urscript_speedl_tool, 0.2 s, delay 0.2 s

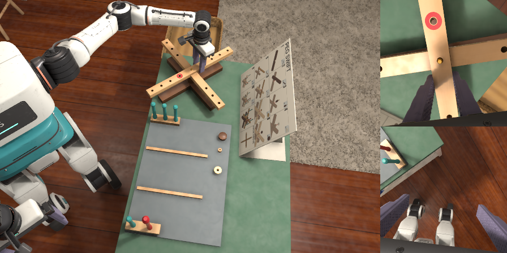R -371 845 124, 0 100 0, -78 0 -63, 128. L 63 1072 877, 0 100 0, -56 0 83, 33. Base. Camera 1172, 2 88 47, 100 -2 0

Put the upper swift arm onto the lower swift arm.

speedl(in_tool([0.000, 0.000, 0.000, 0.00, 0.00, 0.00]), a=5) # right
rq_move(0) # right
speedl(in_tool([0.003, -0.001, 0.005, 0.00, 0.00, 0.00]), a=5) # left
rq_move(254) # left
set_base([0.000, 0.000, 0.00])
